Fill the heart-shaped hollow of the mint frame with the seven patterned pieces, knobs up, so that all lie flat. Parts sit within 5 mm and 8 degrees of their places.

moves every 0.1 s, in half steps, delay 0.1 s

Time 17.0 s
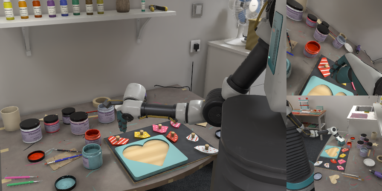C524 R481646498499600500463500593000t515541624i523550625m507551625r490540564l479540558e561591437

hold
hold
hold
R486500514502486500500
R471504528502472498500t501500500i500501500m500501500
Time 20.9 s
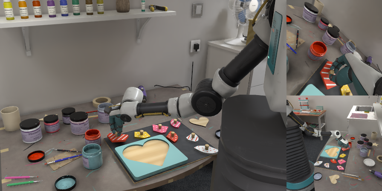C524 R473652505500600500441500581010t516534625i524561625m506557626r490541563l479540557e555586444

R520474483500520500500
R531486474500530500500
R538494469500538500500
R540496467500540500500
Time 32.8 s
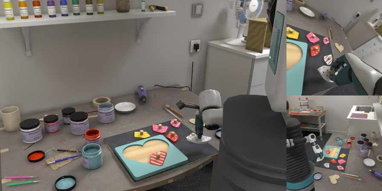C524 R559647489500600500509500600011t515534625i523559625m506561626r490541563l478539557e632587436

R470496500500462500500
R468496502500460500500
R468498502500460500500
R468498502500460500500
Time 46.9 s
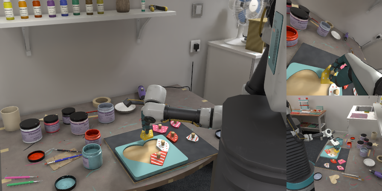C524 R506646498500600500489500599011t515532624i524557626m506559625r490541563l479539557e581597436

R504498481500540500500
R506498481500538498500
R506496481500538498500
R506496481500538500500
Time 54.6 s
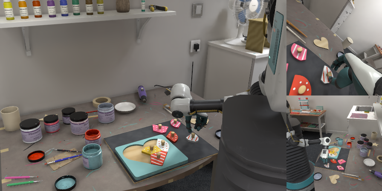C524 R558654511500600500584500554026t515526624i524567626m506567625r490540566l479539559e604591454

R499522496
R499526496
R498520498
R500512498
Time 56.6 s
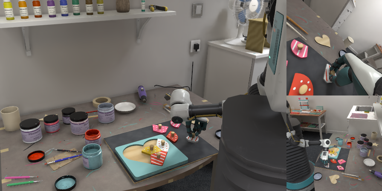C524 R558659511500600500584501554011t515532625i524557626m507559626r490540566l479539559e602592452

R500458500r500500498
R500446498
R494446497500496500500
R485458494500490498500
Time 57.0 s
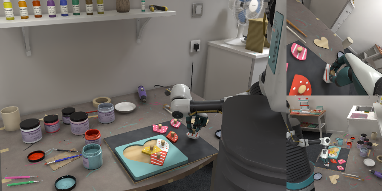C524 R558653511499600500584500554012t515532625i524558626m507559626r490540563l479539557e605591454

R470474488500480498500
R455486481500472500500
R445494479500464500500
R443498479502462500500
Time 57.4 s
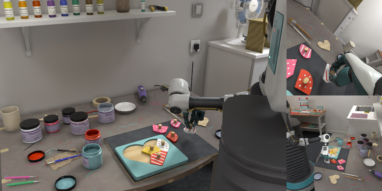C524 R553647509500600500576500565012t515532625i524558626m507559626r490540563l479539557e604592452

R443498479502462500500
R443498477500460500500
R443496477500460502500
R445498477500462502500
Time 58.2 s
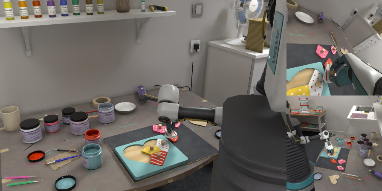C524 R529647500501600500530500595012t515532625i524558626m507559626r490540563l479539557e593597439

R445498477500460500500
R443498477500462500500
R443496477500462502500
R443496477500462502500
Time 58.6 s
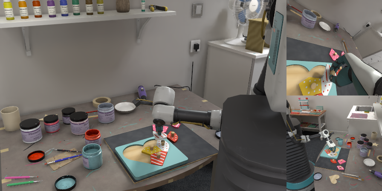C524 R518647496501600500503500600011t514532625i524558626m507559626r490540562l478539556e589598435

R445496477500460500500
R443498477500460500500
R443498479500462502500
R443502479500462502500
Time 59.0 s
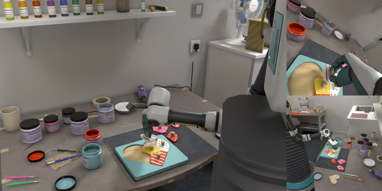C524 R506647491501600500475500597011t514532625i524558626m507559626r490540562l478539556e584598432

R453510480500466500500
R464518484500474500500
R479524491500486502500t501504499
R491522495500494502500
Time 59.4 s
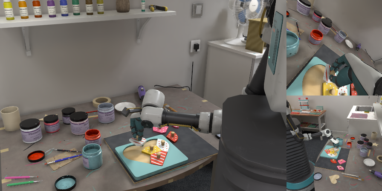C524 R496649488501600500453500588011t514532625i524558626m507559626r490540562l478539556e579597431

R499516496
hold
R502502498
hold
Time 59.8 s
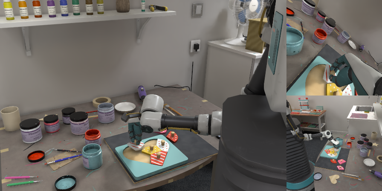C524 R494653487500600500451500587011t515532625i524558626m507559626r490540562l478539556e579597430

hold
R500496500
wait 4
R502500500
R502504500
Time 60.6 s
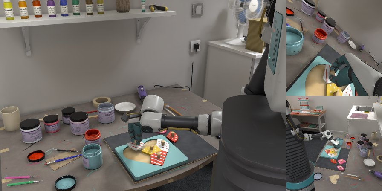C524 R494654488500600500451500587011t515532625i524558626m507559626r490540562l478539556e579597431

R502506500
R500508500
R500508500
R502506500
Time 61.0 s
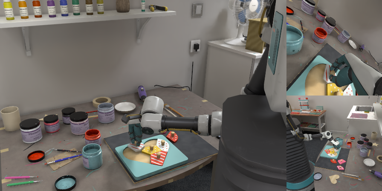C524 R495655488500600500451500587011t515532625i524558626m507559626r490540562l478539556e578597431

R502504502
R502504502
R500502500
R500500500
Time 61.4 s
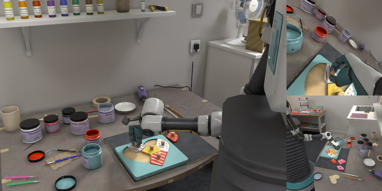C524 R495657488500600500451500587011t515532625i524558626m507559626r490540562l478539556e578597431

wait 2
Rt501502500i500499500m500499500
Rt500499500i500499500m500500501
Rt500498500i500502500m500502500
Rt500496500i500505500m500504500
Rt500493499i501511499m500508499r500500501l500500501
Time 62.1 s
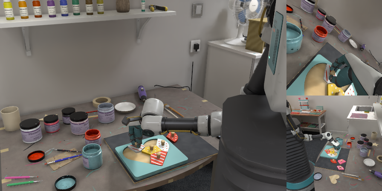C524 R495658489500600500451500587014t515530625i524559626m507560626r490540562l478539556e578597431

Rt500496500i500509500r500500502l500500502
Ri499505500
Rm500501500r500500502
R502486498i500499500r500500502l501500501
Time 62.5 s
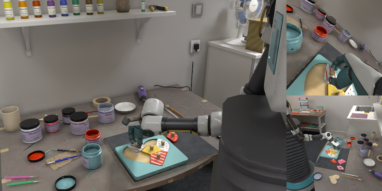C524 R495658489500600500451500587027t514525625i524568626m507568625r490540564l478539558e578597431

R502468498
R507458505l501500501
R516464518
R533478538
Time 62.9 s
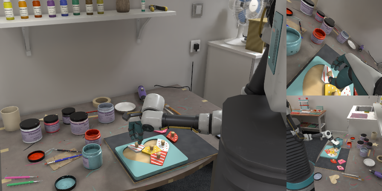C524 R496652489500600500451500587027t514526625i524567626m507568625r490540566l479539559e579597432

R552488558
R564494573
R566496578
R566496576
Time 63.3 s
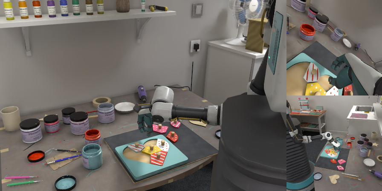C524 R506650502500600500451500587027t514526625i524567626m507568625r490540566l479539559e588596441

R566496576
R566496576500502500500
R566496578
R566496576
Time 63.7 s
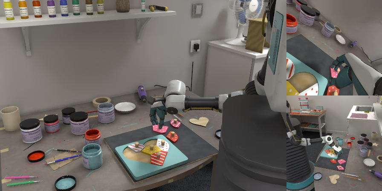C524 R520650518500600500452500588027t514526625i524567626m507568625r490540566l479539559e600591455

R566496576
R566498576
R566500576
R559502567502502500500
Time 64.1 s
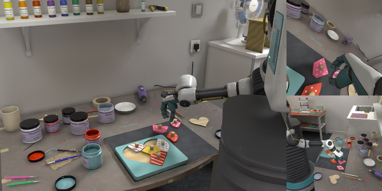C524 R534651534500600499452500588027t514526625i524567626m507568625r490540566l479539559e609582467

R544504549
R526506527
R509506511
R500506500
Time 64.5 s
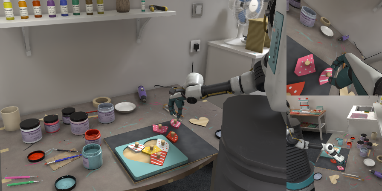C524 R542652544500600500453500588027t514526625i524567626m507568625r490540566l479539559e612577472

R498504498
R500500498
hold
hold
R500510498
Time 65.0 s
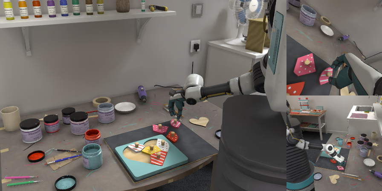C524 R542653544500600500453500588027t514526625i524567626m507568625r490540566l479539559e611578471

R499524496
R499528496
R500520498
R500510498
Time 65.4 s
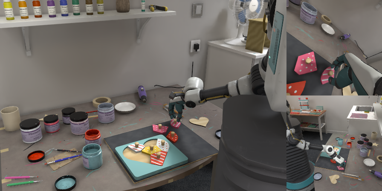C524 R542658544500600500453500588027t514526625i524567626m507568625r490540566l479539559e608580470

R500504498
hold
hold
hold
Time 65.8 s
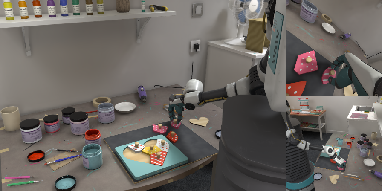C524 R542660544500600500453500588027t514526625i524567626m507568625r490540566l479539559e607581469

Rt501506500i500494500m500495500
hold
Rt500506500i500494500m500495500
Rt500505500i500493500m500495500
Rt500505500i500494500m500495500
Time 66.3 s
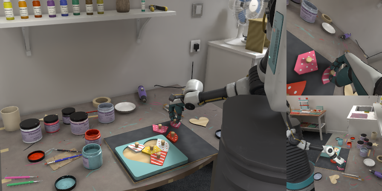C524 R542660544500600500453500588015t515532625i524561626m507562625r490540566l479539559e607581469

Rt500501500i499498500m500495500
Rt500504499i499496499m500499500
Rt500505498m500499499r500500498l500500499
R500490498l500500498
R500474498r500500497
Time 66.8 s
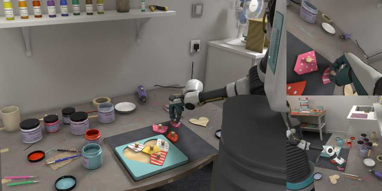C524 R542660544500600500453500588011t515532625i524558626m507560626r490540566l479539559e607581469

R500456498l500500498
R502444498
R497446492500502500500
R488458481500508500500
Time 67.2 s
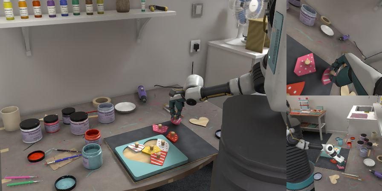C524 R542653544500600500453500588011t514533624i524558626m507560626r490540563l479539557e612578472

R477476465500520500500
R465488448500530500500
R456494437500536500500
R451494432500538500500
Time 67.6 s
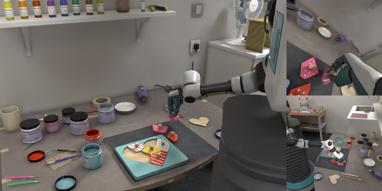C524 R538647538500600500464500593011t514533624i524558626m507560626r490540563l479539557e612579470

R453496433500538498500t502504499
R455498433500538498500
R455498433500538500500
R456498435500538500500
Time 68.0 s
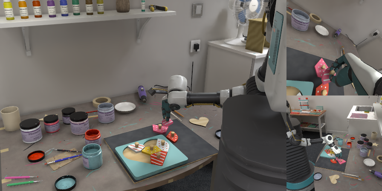C524 R528647524500600500491500600011t515533625i524558626m507560625r490540563l479539556e600589458

R455498433500538500500
R455498433500538500500
R455498433500538500500
R455502433500538500500
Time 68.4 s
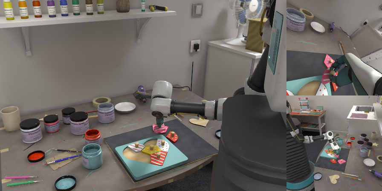C524 R519647510500600500518500598011t515533625i524558626m507560625r490540563l479539556e585595445

R460510441498532500500
R470520455498524500500
R485524476500514500500
R495524489500506500500
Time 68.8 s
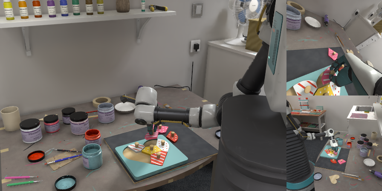C524 R511649499500600500540500592011t515533625i524558626m507560625r490540563l479539556e571595436

R499516496
hold
R502500500
hold
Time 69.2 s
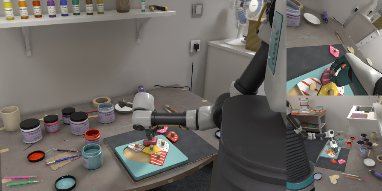C524 R510653498500600500543500590011t515533625i524558626m507560625r490540563l479539556e569594435

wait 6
R502496498
hold
hold
R501498496
R501500494
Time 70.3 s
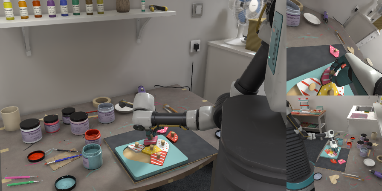C524 R510654498500600500542500591011t515533625i524558626m507560625r490540563l479539556e570594436

R499502496
R500504498t500504499
R500502498
R502502498
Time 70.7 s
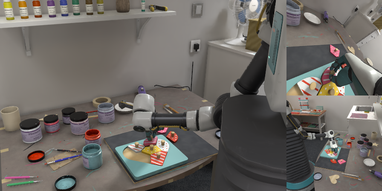C524 R510655497500600500542500591011t515533625i524558626m507560625r490540563l479539556e569594435

hold
R504498499
hold
R504498499
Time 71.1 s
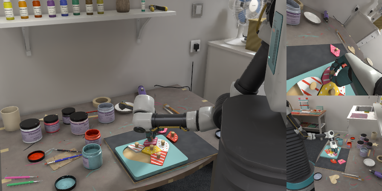C524 R510655497500600500542500591011t515533624i524558626m507560625r490540563l479539556e569594435

R502502498
R500506498
R499506496
R499504496
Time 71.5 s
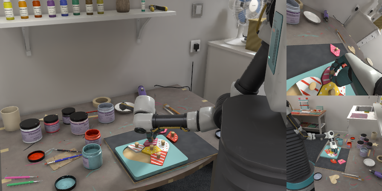C524 R510656497500600500542500591011t515533624i524558626m507560625r490540563l479539556e569594435

R500502498
hold
hold
hold
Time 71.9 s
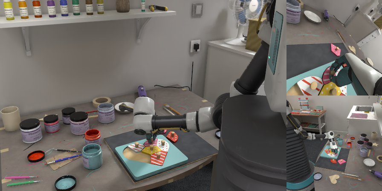C524 R510657497500600500542500591012t514532625i524558626m507560625r490540563l479539556e569594435

Rt501502500i500499500
Rt500501500i500501500m500499500
Rt500498500i500502500m500502500
Rt500496500i500504500m500505500
Rt500492500i500511500m500509500r500500501l500500501
Rt501495500i499509499m500506500r500500502l500500502
Rt501498500i499505499
Rr500500502
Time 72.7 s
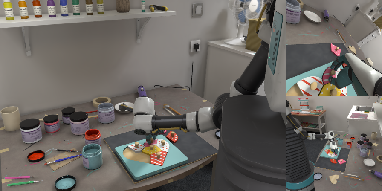C524 R510658497500600500542500591027t514525625i524567626m507567625r490540564l478539557e569594435

Rl501500501
hold
R502486498
R502468498
R505460505
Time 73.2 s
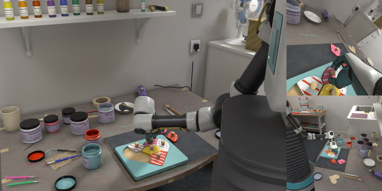C524 R510656497500600500542500591027t515526625i523568625m507568625r490540566l479539559e569594435

R508466519
R515476542500502500500
R522486566500504500500
R526492581500504500500
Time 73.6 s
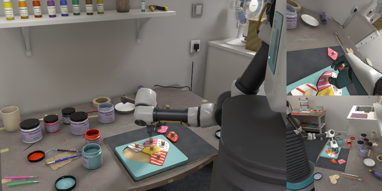C524 R512651503500600500543500590027t515526625i523568625m507568625r490540566l479539559e571594438

R529496585500504500500
R531498583502506500500
R531498583502506500500
R527500573
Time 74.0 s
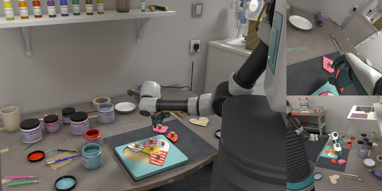C524 R518651521500600500547500588027t515526625i523568625m507568625r490540566l479539559e572590450

R519504552500502500500
R512506531500502500500
R505506511
R502504500
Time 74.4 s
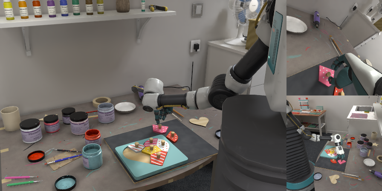C524 R522652531500600500548500588027t515526625i523568625m507568625r490540566l479539559e570586457

R499502496
R500500498
hold
hold
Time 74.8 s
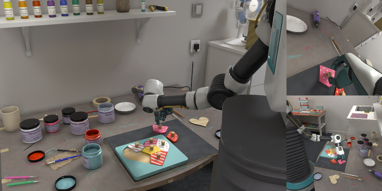C524 R522654531500600500548500588027t515526625i523568625m507568625r490540566l479539559e570586457

R502496498
hold
R502498498
R501510496
R503522494
R503524496
R502518498
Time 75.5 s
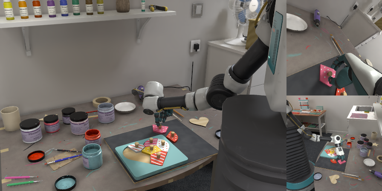C524 R522656531500600500548500588027t515526625i523568625m507568625r490540566l479539559e569586456

R500510498
hold
hold
hold
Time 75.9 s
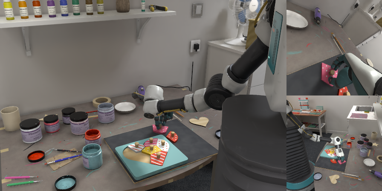C524 R522660531500600500548500588027t515526625i523568625m507568625r490540566l479539559e567586456

Rt500507500i500495500m500495500
hold
Rt500506500i500495500m500495500
Rt500506500i500495500m500495500
Rt500506500i500495500m500495500
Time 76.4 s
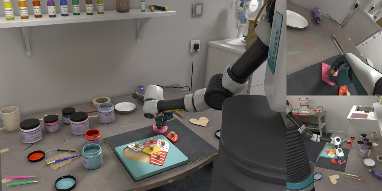C524 R522660531500600500548500588015t515532625i523562626m507562625r490540566l479539559e567586456

Rt500502500m500494500
Rt500504498i500498499m499499499
Rt500505498m499499499r500500499l500500499
R502490498r500501498l500500498
